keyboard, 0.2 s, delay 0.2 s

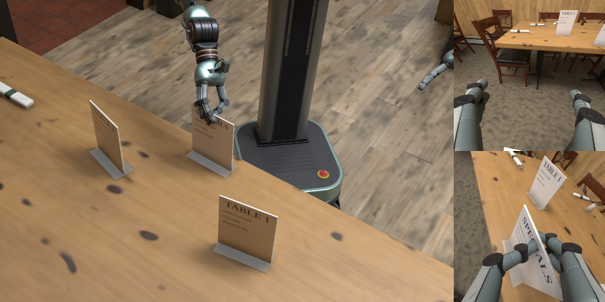R -2 929 1099, 17 64 -75, -77 -38 -50, 0, tips 0 4 138, 12 16 150, -12 16 149. L 680 967 1279, -40 47 -79, -88 5 47, 126, tips 0 75 145, 12 -74 147, -12 -74 147. Camera 1858, 2 69 72, 100 -3 0

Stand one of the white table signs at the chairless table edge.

R> z26 thumb 0 3 -2 index 0 7 -1 middle 0 7 -1
